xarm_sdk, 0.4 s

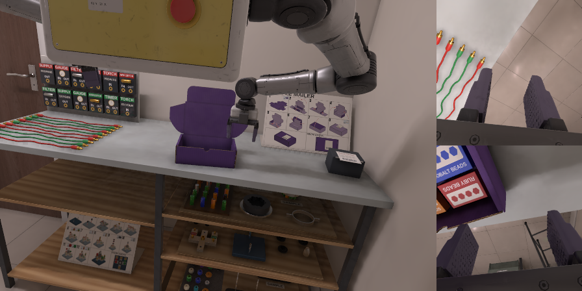R 427 -180 134, 0 0 -100, -6 -100 0, 82. L 372 344 275, 7 -16 -98, -92 -39 0, 40. Base. Camera -473 -155 415, 94 6 -34, 10 -99 10
right.set_servo_cartesian([427.4, -179.6, 134.5, 180.0, 0.1, -3.2])
right.set_gripper_position(741)
left.set_servo_cartesian([371.8, 344.1, 274.9, 179.9, -10.1, -67.1])
left.set_gripper_position(362)
base.move(0.0, 0.0, 0.0)

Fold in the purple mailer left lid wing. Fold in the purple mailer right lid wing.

right.set_servo_cartesian([428.1, -180.2, 134.9, 180.0, 0.1, -3.2])
left.set_servo_cartesian([372.4, 343.6, 275.1, 180.0, -10.2, -67.1])
base.move(-0.4, -7.0, -12.4)
